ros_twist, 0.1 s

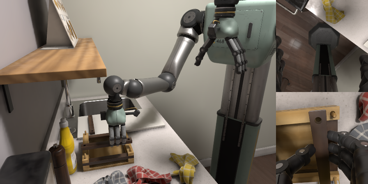R 628 -221 1009, 0 0 -100, 53 85 0, 18, tips 0 -19 145, 23 16 146, 0 16 147, -23 17 146. L 406 64 1327, 0 0 -100, 0 -100 0, 126, tips 0 76 145, 23 -74 147, 0 -74 147, -23 -74 147. Base. Camera 1057 343 1465, -66 -67 -33, -71 70 -1

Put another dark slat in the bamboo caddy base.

right_twist: {linear: {x: 0.012, y: 0.021, z: -0.010}, angular: {x: 0.00, y: 0.00, z: 0.00}}
right_gripper: {position: 0.003}
right_thumb: {thumb_x: 0.000, thumb_y: 0.000, thumb_z: 0.000}
right_index: {index_x: 0.000, index_y: 0.000, index_z: 0.000}
right_middle: {middle_x: 0.000, middle_y: 0.000, middle_z: 0.000}
right_ring: {ring_x: 0.000, ring_y: 0.000, ring_z: 0.000}
left_twist: {linear: {x: 0.000, y: 0.000, z: 0.000}, angular: {x: 0.00, y: 0.00, z: 0.00}}
left_gripper: {position: 0.126}
left_thumb: {thumb_x: 0.000, thumb_y: 0.000, thumb_z: 0.000}
left_index: {index_x: 0.000, index_y: 0.000, index_z: 0.000}
left_middle: {middle_x: 0.000, middle_y: 0.000, middle_z: 0.000}
left_ring: {ring_x: 0.000, ring_y: 0.000, ring_z: 0.000}
cmd_vel: {linear: {x: 0.000, y: 0.000}, angular: {z: 0.00}}
